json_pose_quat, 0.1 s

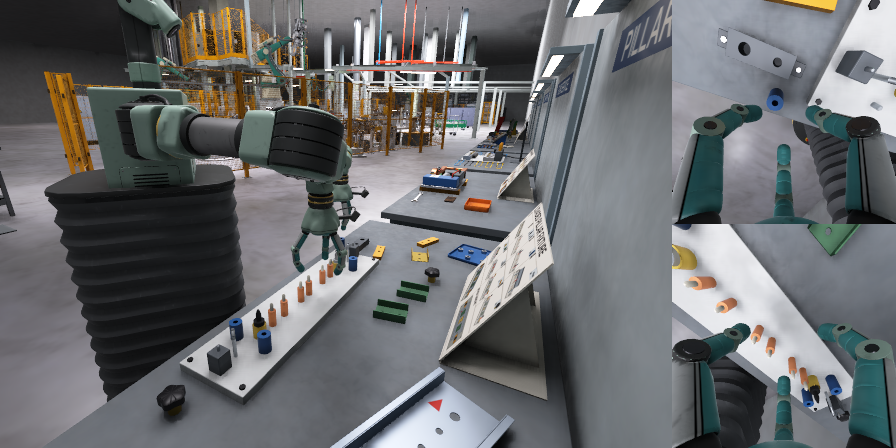R 376 -257 133, 0 0 -100, -50 -86 0, 85, tips 0 -51 147, 44 25 146, -44 25 146. L 561 86 105, 0 0 -100, 1 -100 0, 57, tips 0 36 147, 32 -18 147, -32 -19 147. Base. Camera 144 -950 492, 34 88 -33, 93 -36 1
{"right": {"position": [0.376, -0.257, 0.133], "rotation": [0.001, 0.965, -0.262, -0.002], "gripper": 0.085, "thumb": [0.000, -0.051, 0.147], "index": [0.044, 0.025, 0.146], "middle": [-0.044, 0.025, 0.146]}, "left": {"position": [0.561, 0.086, 0.105], "rotation": [0.001, -1.000, -0.006, 0.002], "gripper": 0.057, "thumb": [0.000, 0.036, 0.147], "index": [0.032, -0.018, 0.147], "middle": [-0.032, -0.019, 0.147]}, "base": [0.000, 0.000, 0.000]}

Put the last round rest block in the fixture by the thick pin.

{"right": {"gripper": 0.086, "index": [0.044, 0.026, 0.146]}, "left": {"position": [0.573, 0.095, 0.080], "rotation": [0.001, -1.000, 0.001, 0.000], "gripper": 0.058, "thumb": [0.000, 0.037, 0.147]}}
